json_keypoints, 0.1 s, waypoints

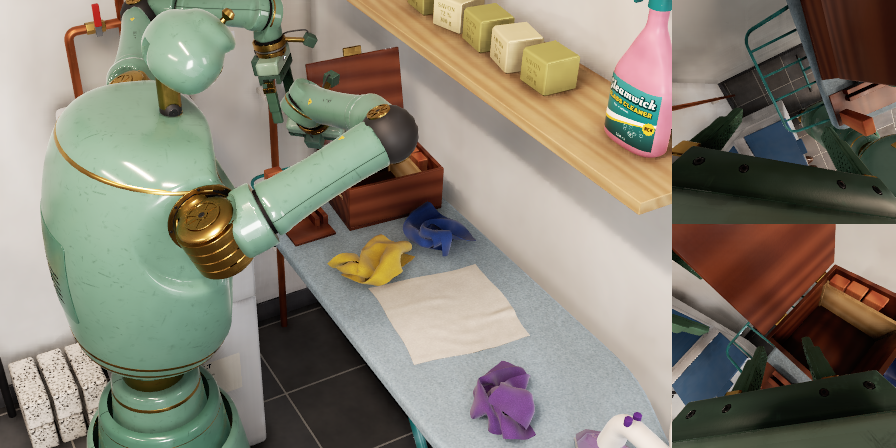R 441 136 1029, 42 51 -75, 77 -63 0, 50. L 418 310 1031, 14 -11 -98, -57 -82 0, 110. Base. Camera -237 -1411 2016, 33 74 -58, 91 -42 -1
{"right": {"points": [390.2, 74.7, 1118.6, 413.5, 158.3, 1028.7, 467.6, 114.1, 1028.8]}, "left": {"points": [400.8, 323.1, 1149.4, 380.8, 257.2, 1031.6, 455.3, 363.8, 1031.1]}, "base": [0.0, 0.0, 0.000]}

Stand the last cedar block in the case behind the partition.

{"right": {"points": [382.1, 76.0, 1119.2, 392.0, 163.0, 1029.9, 452.5, 128.1, 1030.0]}, "left": {"points": [401.7, 323.5, 1150.2, 381.5, 257.8, 1032.3, 455.3, 364.8, 1031.8]}, "base": [0.2, -0.1, 0.000]}
